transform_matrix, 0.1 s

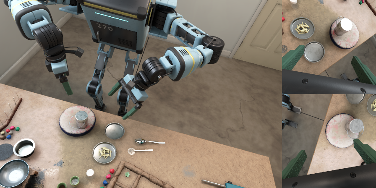R 582 -49 188, -5 21 -98, 85 52 7, 110. L 600 170 156, 32 -48 -82, -68 -71 16, 110. Camera 1132 264 814, -69 -2 -73, -20 96 17
right matrix: -0.527 0.848 -0.047 0.582 0.825 0.524 0.211 -0.049 0.204 0.073 -0.976 0.188; gripper: 0.110
left matrix: 0.661 -0.681 0.316 0.600 -0.506 -0.715 -0.483 0.170 0.554 0.159 -0.817 0.156; gripper: 0.110

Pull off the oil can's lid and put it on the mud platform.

right matrix: -0.387 0.921 -0.033 0.600 0.890 0.383 0.246 -0.033 0.240 0.066 -0.969 0.168
left matrix: 0.554 -0.765 0.330 0.609 -0.531 -0.629 -0.568 0.151 0.642 0.139 -0.754 0.138
